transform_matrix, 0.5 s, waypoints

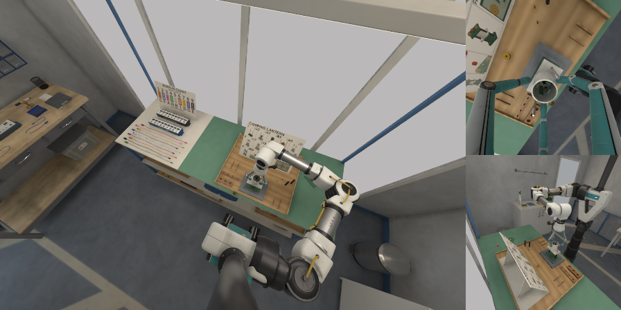R 418 30 172, 0 0 -100, -100 0 0, 63, tips 0 -37 199, 33 19 199, -33 19 199. Base. Camera 37 22 1138, 43 20 -88, 42 -91 0
matrix: 0.000 -1.000 -0.004 0.418 -1.000 0.000 0.005 0.030 -0.005 0.004 -1.000 0.172; gripper: 0.063; thumb: 0.000 -0.037 0.199; index: 0.033 0.019 0.199; middle: -0.033 0.019 0.199
base: 0.000 0.000 0.000

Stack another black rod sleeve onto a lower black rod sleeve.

matrix: -0.036 -0.999 -0.001 0.425 -0.999 0.036 -0.001 0.016 0.001 0.001 -1.000 0.224; gripper: 0.057; thumb: 0.000 -0.033 0.199; index: 0.028 0.016 0.199; middle: -0.028 0.016 0.199
